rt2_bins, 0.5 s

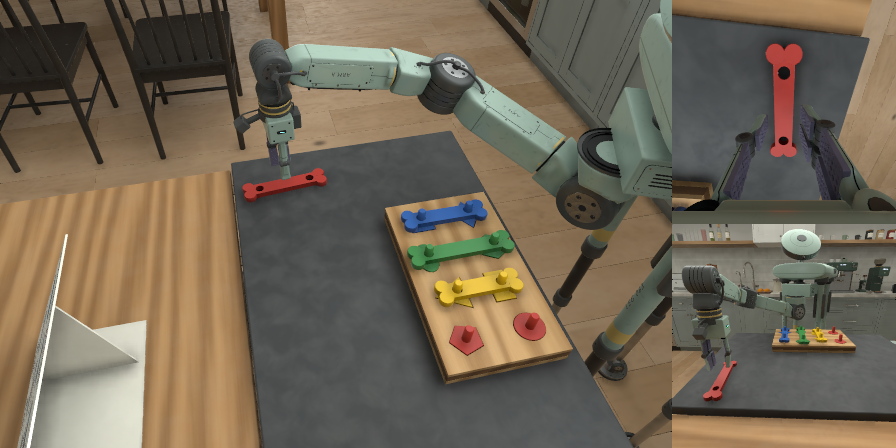R 861 1 70, 0 0 -100, 50 -87 0, 41. Base. Camera 555 789 822, 15 -64 -75, -98 -22 -1

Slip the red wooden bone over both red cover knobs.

0 128 128 91 128 128 128 169 128 128 128
